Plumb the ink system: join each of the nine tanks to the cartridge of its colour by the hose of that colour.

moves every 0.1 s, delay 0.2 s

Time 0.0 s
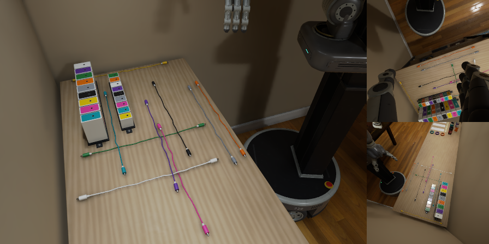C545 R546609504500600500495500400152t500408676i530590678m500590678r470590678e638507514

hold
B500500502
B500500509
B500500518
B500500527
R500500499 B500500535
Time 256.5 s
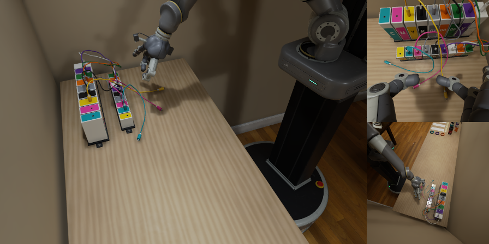C545 R457663487452587487477503597036t500469658i530625657m500529660r470616665e559532496

R512513524507491485500
R511517522507492485500r500505496
R509521519507492485500r500505496
R508526517508492485500r500505496
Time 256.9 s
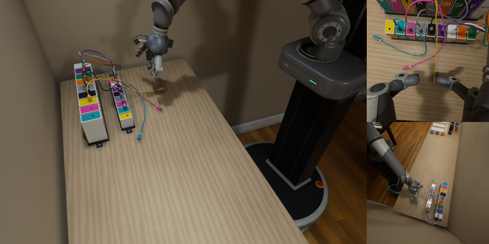C545 R464669501476597490462500593036t500469658i530625657m500529660r470618663e554536493

R507533515508493485500r500504496
R506537513507494486500
R505536511505495491500r500503497
R505530509503497495500
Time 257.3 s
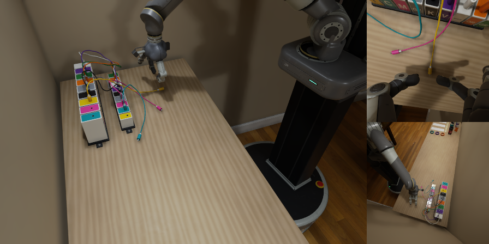C545 R468682508499600500452500588036t500469658i530625657m500529660r470622659e543547489

R505521508r500505496
R503514505
R501507502r500502498
hold
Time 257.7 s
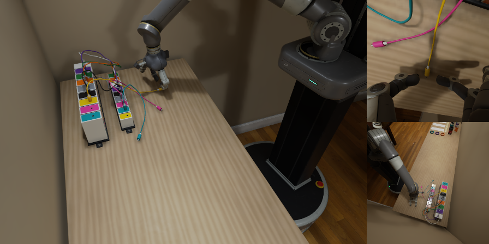C545 R470694512507600504449500586036t500469658i530625657m500529660r470624658e536558489

hold
hold
R500509499500499500500t500505500m500495500
R499517499500498500500
R499518499m500495500
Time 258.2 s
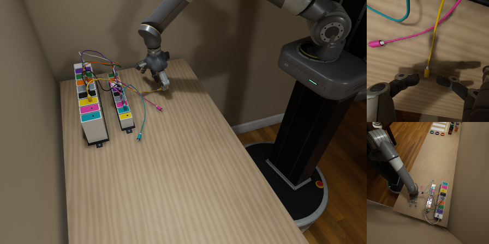C545 R470695512506600504449500586036t500469658i530625657m500529660r470625657e536559489

R499514500500499501500t500503500m500495500e497508506
R500510500m500495500
R500506500t500503500m500495500
Rt500504500m500495500
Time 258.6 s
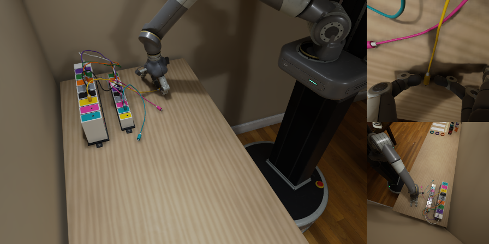C545 R470702512506600504447500585025t500474658i530625657m500523660r470625657e534564491

R500503499m500495500
Rt500503500m500495500
Rt500503500m500496500
R500503500t500504501m500496501
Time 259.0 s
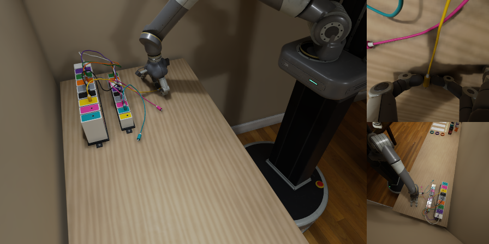C545 R470703512505600504447500585016t500477658i530625657m500516660r470625657e533565491

Rm500499501
Rt500506497i500497503m500489494r500497503
Rt500514492i500494505m500477484r500493506
R500498500t500520487i500493506m500468475r500493506
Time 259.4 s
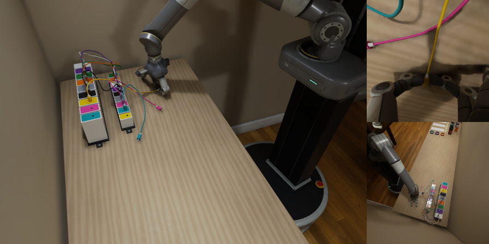C545 R469703512505600504447500585010t500480658i530625657m500513660r470625657e533565491

R501490500t500519488i500492506m500470477r500492506
R501478500t500521487i500492506m500469477r500492506
R500471500i500492506r500492506
R500480500i500492505r500492505
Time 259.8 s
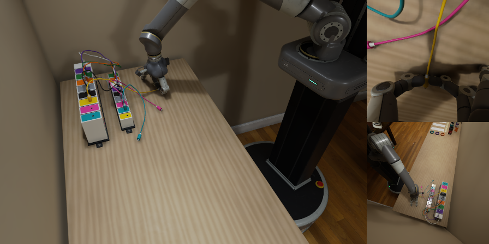C545 R470702512505600504447500585005t500482656i530618662m500510658r470617663e534563491

Ri500492505m500468477r500492505
Ri500492505r500492505
Ri500492505m500468476r500492504
Ri500492505
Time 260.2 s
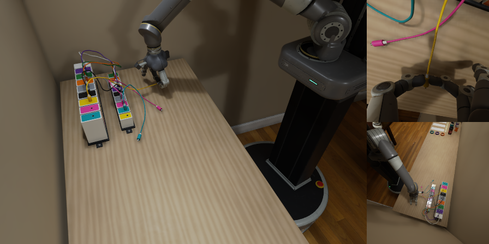C545 R470694512505600504447500585005t500483657i530608669m500511659r470607670e537558490

R500497499i500492504r500496502
R500484499500502504500r500495502
R501471498500505509500
R501468496499507513500
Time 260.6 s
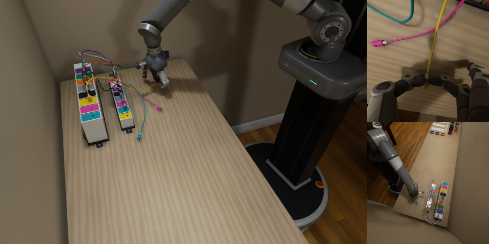C545 R470693512505600504447500585005t500483657i530600674m500511659r470599674e537558490

R500473492499508515500
R498478489499509515500
R497481486499509515500
R497484484500508516500
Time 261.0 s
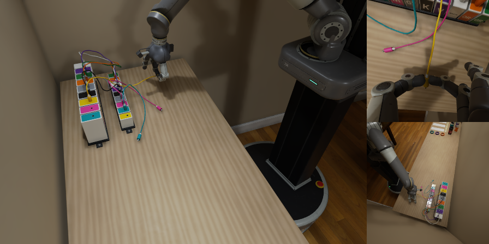C545 R469681510488599503456492589005t500483657i530596676m500511659r470595676e546544489

R496487482500508516500
R495489480499508516500
R495491479499509516500
R494492477500509515500
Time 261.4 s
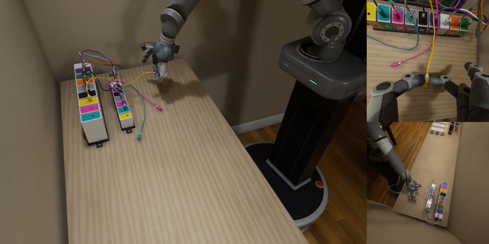C545 R467673503465594505471484594005t500483657i530596676m500511659r470595676e554534485

R493494476500508515500
R492494474500508516500
R493494474499509516500
R493495473498509515500
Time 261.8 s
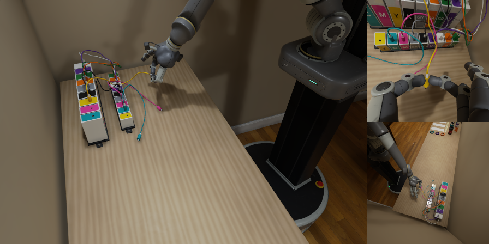C545 R464670493445583510488480597005t500483657i530596676m500511659r470595676e557531478

R492495473497509515500e494507479
R492495474495508516500e492508483
R493496476494508515500e491510488
R494497479494507515500
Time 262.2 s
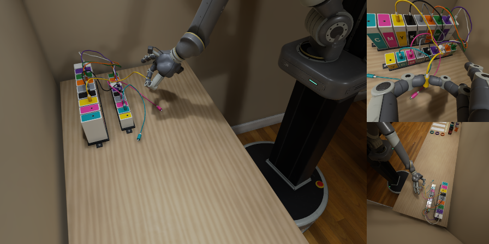C545 R460667481429569517507483598005t500483657i530596676m500511659r470595676e556532469

R494497480494506516500
R494497479495505516500
R493497478497505516500
R491498477499504517500
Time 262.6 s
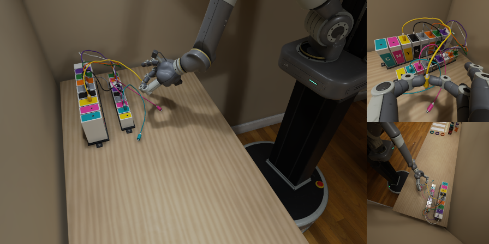C545 R458665473419555519519494598005t500483657i530596676m500511659r470595676e551537464

R489500477501504517500
R484504477503505517500
R481510477505505516500
R477520481508505513500
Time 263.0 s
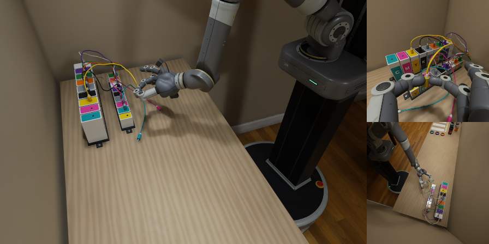C545 R454663462408532524527505596005t500483657i530596676m500511659r470595676e545547456

R475527487509505510500
R482528493507503505500
R491524497505501501500
R497517499
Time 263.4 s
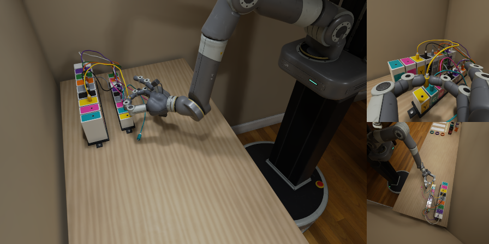C545 R445669454406513532533502594005t500483657i530596676m500511659r470595676e536569443

R498512500
hold
hold
hold
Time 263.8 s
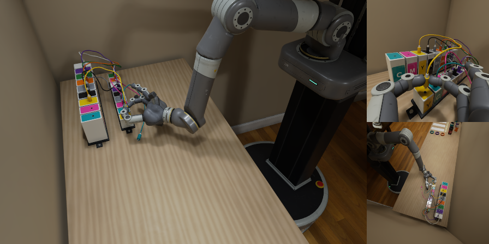C545 R441679453407508535535497594005t500483657i530596676m500511659r470595676e534579440

R500500500
R500501500
R500503500501500500500
R500505500502500500500
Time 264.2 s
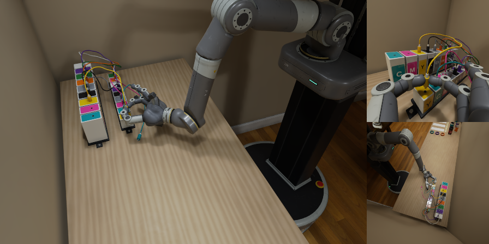C545 R441679453407509535534497594005t500483657i530596676m500511659r470595676e534579440

R500506500
R500505500
R500505500
R500506500
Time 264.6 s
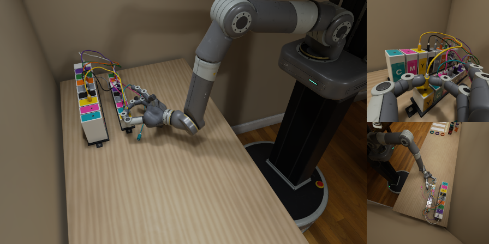C545 R441681453407508535535496594005t500483657i530596676m500511659r470595676e533582440

R500507500
R500509500t500522487i500499501m500467476
R500512500500500500500e497511502
R501516500
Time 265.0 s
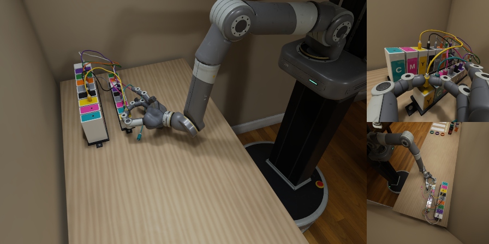C545 R441683453407508535534496594005t500483657i530596676m500510659r470595676e533584440

R501520501
R500521501
hold
R500517501
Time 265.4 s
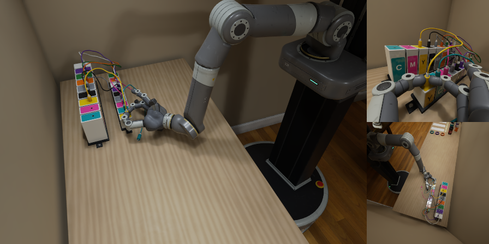C545 R441685453406506535534496594004t500484657i530595677m500511659r470595676e532587440

R500509501
R500502501
R500501501
hold
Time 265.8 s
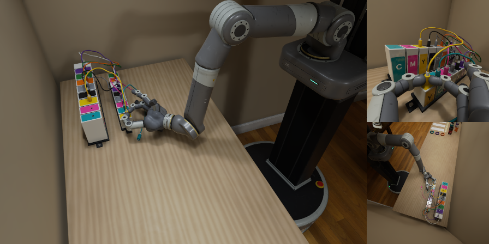C545 R441686453406507534534496594004t500484657i530595677m500511660r470595676e532587440

Rt500521486i500500499m500466474
hold
Rt500516490m500473482
Rt500506497i500501500m500489495
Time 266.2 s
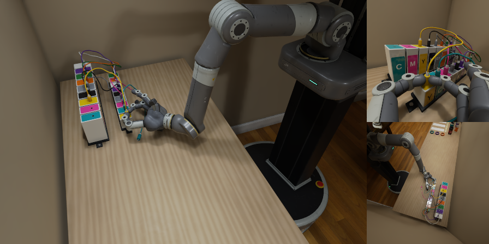C545 R441686453406507535534496594004t500483657i530594676m500511660r470595676e532586440

R499502501t500499500i500500501m500500501
Rt500498500m500502500
Rt500497500m500503500
Rt500496500m500503500
Rt500488501i500514492m500514500r500514493
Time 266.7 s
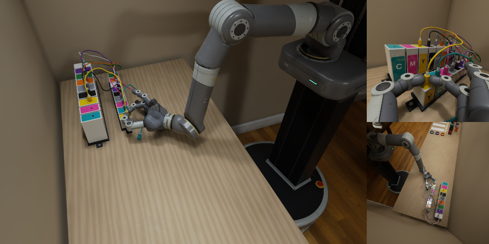C545 R441686453407508535534496594009t500481658i530595677m500513660r470595676e532586440

Rt500484500i500517491m500516499r500520489
Rt500489500i500517490m500511500r500520488
Rt500497500i500513490r500515489
Ri500507494m500501500r500510492
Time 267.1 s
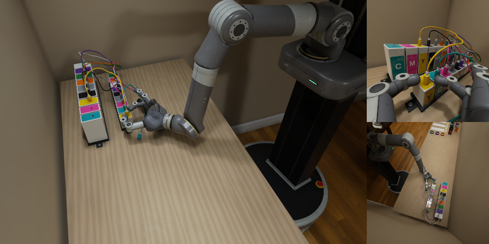C545 R441686453407508535535496594029t500472658i530606671m500524660r470607670e532586440

Rt500502500i500507494r500507494
hold
Ri500506495
hold
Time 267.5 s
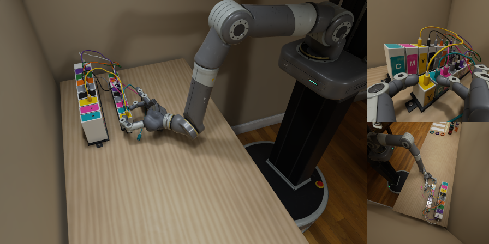C545 R441686453407508535535496594037t500468658i530614666m500529660r470623659e532586440

Rr500501499
Ri500506495
hold
R500499500
Ri500505496
R502499499i500505496
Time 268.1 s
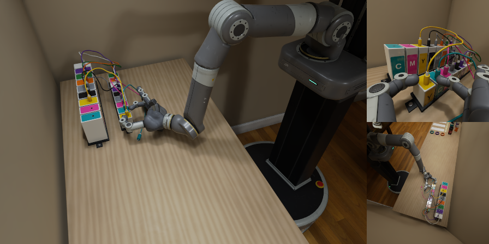C545 R441686453407508535535496594036t500469658i530618663m500529660r470624657e532586440

R508497495i500505496
R514495488498500499500i500504496
R517491480494501495500
R517488475490501491500i500503497
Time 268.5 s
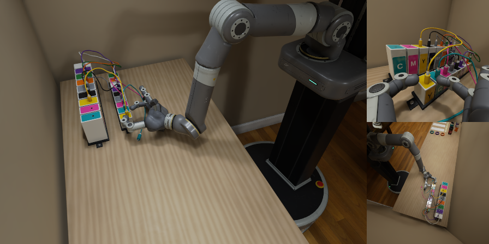C545 R443685451406508535534496594036t500469658i530623659m500529660r470624657e533585439

R515487475487501489500i500505496e509460510
R513488477486502489500
R513486479485502488500i500502498
R516483483485501488500
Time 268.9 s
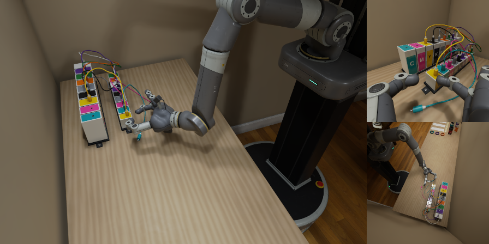C545 R451681441409526533536506593036t500469658i530624658m500529660r470625657e537572440

R520479495487498488500
R521478508488495487500
R521479522489493488500
R519483531490492489500
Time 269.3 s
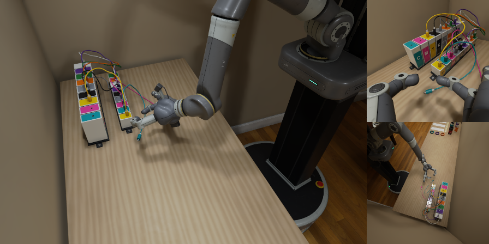C545 R459673436416548525538519591036t500469658i530625657m500529660r470625657e543553448

R515490532489493489500
R510496530487495489500
R506500526485497489500
R503501524485498488500
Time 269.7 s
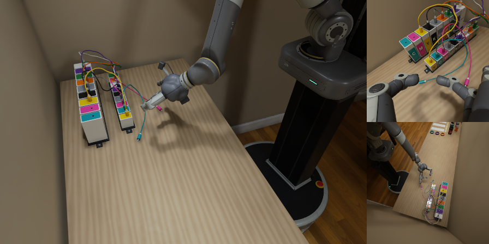C545 R466667446422562510532527591036t500469658i530625657m500529660r470625657e552536467

R502502523485499488500
R502502522486500488500
R501503521487501487500
R500504520488501486500
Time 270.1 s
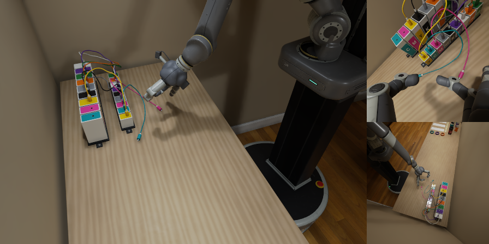C545 R468668457435576491537542583036t500469658i530625657m500529660r470625657e557531486

R501506518491501486500
R501507517493501486500
R501509515496502485500
R500511515498502484500
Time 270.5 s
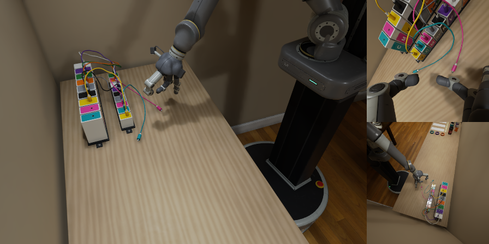C545 R469670464449584481546545576036t500469658i530625657m500529660r470625657e559532497

R499512512501503484500
R500514512503503483500
R500516509505503483500
R499518509507504483500
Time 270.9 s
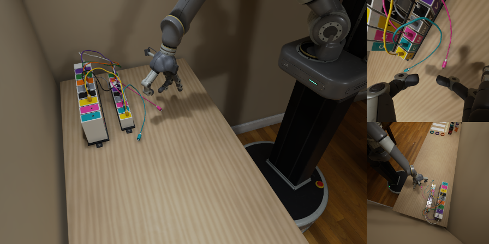C545 R470674470469593479558536573036t500469658i530625657m500529660r470625657e554534489

R499521508508505484500
R500524507508504485500
R501527507506503489500
R501527508504502493500
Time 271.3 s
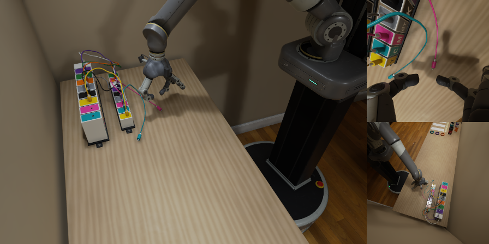C545 R470684475496599490570510571036t500469658i530625657m500529660r470625657e544544475

R501522508
R501515506
R501507503
hold
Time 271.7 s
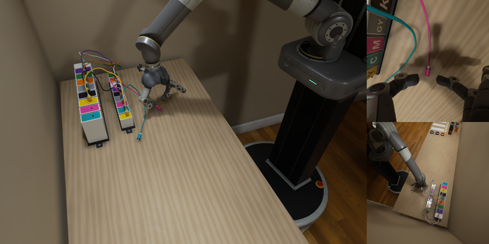C545 R471694478505600495572500569036t500469658i530625657m500529660r470625657e537555471

hold
hold
R500508500500504500500t500505500m500495500
R500516500500507500500
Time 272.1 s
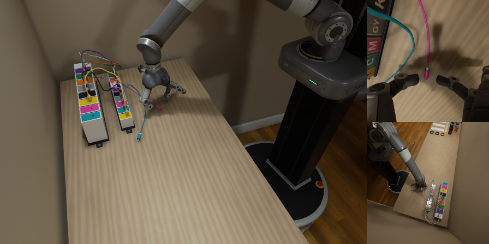C545 R471695479505600495572500569036t500469658i530625657m500529660r470625657e536556471

R500517500500507500500m500495500
R500513500t500503500m500495500
R501509500500502500500m500495500
R500505500t500503500m500495500
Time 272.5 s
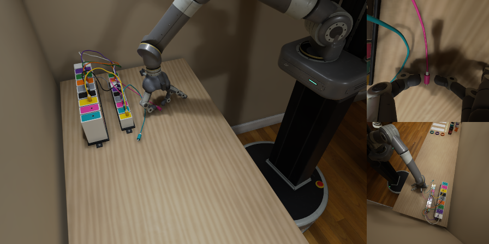C545 R471701479505600495578500563027t500473658i530625657m500523660r470625657e535560471

R500503500t500504500m500495500
Rm500496500
Rt500504501m500496501
Rm500496501
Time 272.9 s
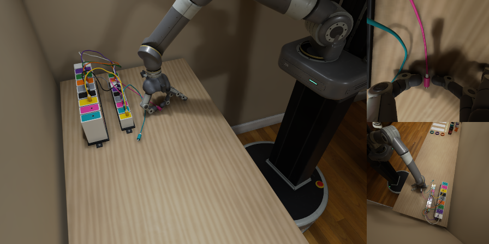C545 R471703479504600494579500562018t500476657i530625657m500517659r470625657e534561471

R501503500t500504501m500496501
Rt500504500m500495500
R501504500t500499500m500499500
R501503501t500507496i500496503m500487493r500496503
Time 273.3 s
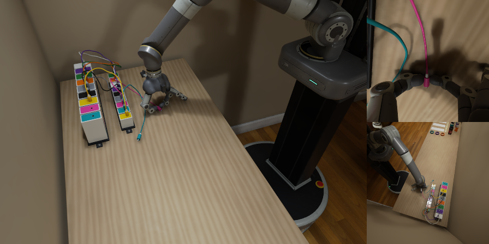C545 R471703478504600494579500562010t500480658i530625657m500513660r470625657e534561471

R501498500t500515491i500493506m500476483r500493506
R501491500t500521487i500493506m500469476r500492506
R500478500i500492506r500492506
R500471500t500521487i500492506m500469477r500492506e510481502
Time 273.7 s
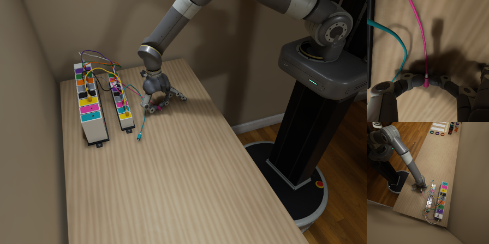C545 R471702479504600495579500562006t500481657i530621660m500510658r470620661e534561471

R500480500i500492506r500492505
R500494500i500492505r500492505
Ri500492505r500492505
Ri500492505m500468476r500492505
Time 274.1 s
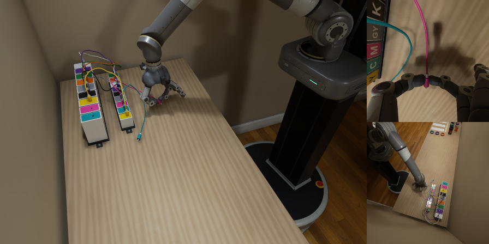C545 R471693479504600494579500562005t500482657i530611668m500511659r470610668e537555471

Ri500492505r500492504
R500497500500499501500i500493504r500491504
R501484500500498505500
R501469500500498510500
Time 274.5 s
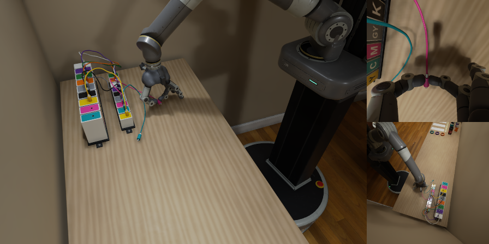C545 R471694479504600494579500562005t500482657i530602673m500511659r470601673e537555471

R502465500499497514500
R501469500499496516500
R499473498499496516500
R497474497499496517500
